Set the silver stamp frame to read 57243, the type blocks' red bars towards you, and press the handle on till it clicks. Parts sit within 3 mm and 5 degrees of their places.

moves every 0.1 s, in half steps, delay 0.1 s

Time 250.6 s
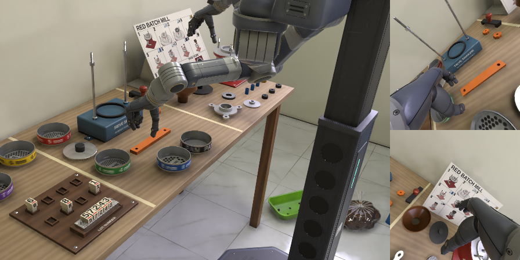C529 R513623662500600500419500559096t515488623i521606624m504606625r487607622l472604602e572633620 L470663545500600500581500441055t515488624i524418626m506418625r490460566l478461560e555613562

L524496601500504500500e555454506
L523496599e546456503
L522496601502504500500e538458503
L522496601e528458504
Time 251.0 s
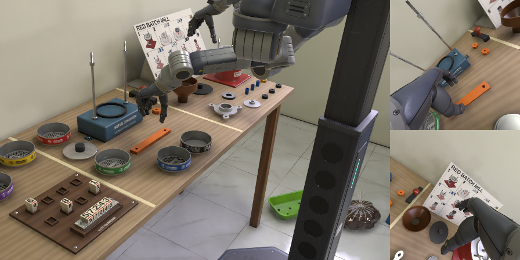C529 R513623662500600500419500559096t515488623i521606624m504606625r487607622l472604602e572633620 L475662568500600500579500439055t515488624i524418626m506418625r490460566l478461559e568603564

L522496601500502500500e523458506
L522494601e515460507
L519494599e503460510
L514496601e493464513
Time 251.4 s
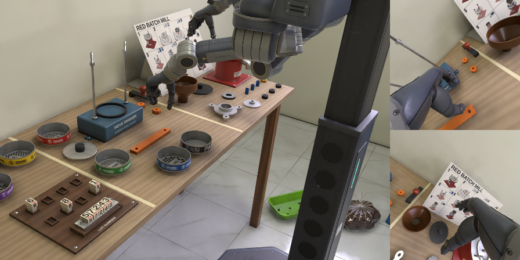C529 R513623662500600500419500559096t515488623i521606624m504606625r487607622l472604602e572633620 L480661591500600500578499438055t515488624i524418626m506418625r490460566l478461559e573593565

L506496602e479472516
L493496601e465482519
L483496598e453494520
L467498593e435508521
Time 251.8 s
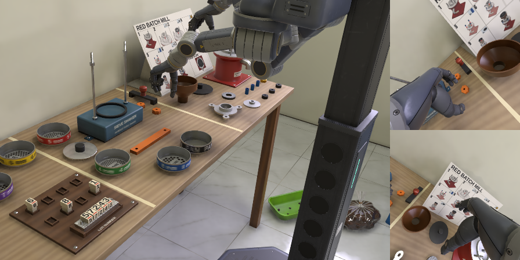C529 R513623662500600500419500559096t515488623i521606624m504606625r487607622l472604602e572632620 L480661615500600499578499438055t515488624i524418626m506418625r490460566l478461559e569587568

L450498586e419514520
L435498575e403518517
L427500568e390522510
L432510555e392526500
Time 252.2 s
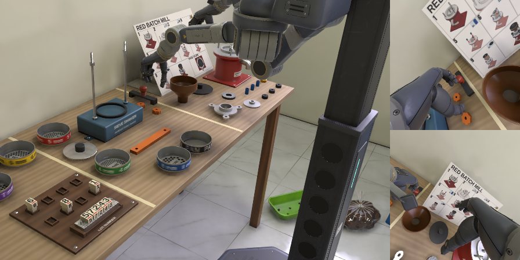C529 R513623662500600500419500559096t515488623i521606624m504606625r487607622l472604602e572633620 L468660634500600499578499438055t515488624i524418626m506418625r490460566l478461559e552589573

L443520542e397524492
L466528525
L488530505
L500518496
